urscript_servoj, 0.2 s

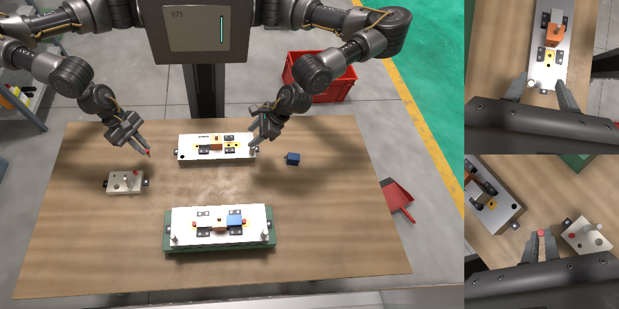R joints 108 50 -110 128 -51 -5 -71, 481 -196 111, 26 41 -87, 85 -53 0, 12. L joints 111 43 -111 119 -50 18 -104, 461 162 133, -4 -46 -89, -100 9 0, 54. Torso joints 699. Camera 926 38 836, -49 7 -87, 7 100 3
servoj([1.8796, 0.8657, -1.9127, 2.2394, -0.8878, -0.0834, -1.2342]) # right
rq_move(227) # right
servoj([1.9379, 0.7495, -1.9335, 2.0829, -0.8717, 0.3216, -1.8112]) # left
rq_move(131) # left
set_torso([0.699])

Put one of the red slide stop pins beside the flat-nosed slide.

servoj([1.8568, 0.7451, -1.8765, 2.2247, -0.8512, -0.0007, -1.3614]) # right
rq_move(255) # right
servoj([1.9772, 0.8234, -1.9980, 2.0203, -0.9411, 0.3982, -1.9908]) # left
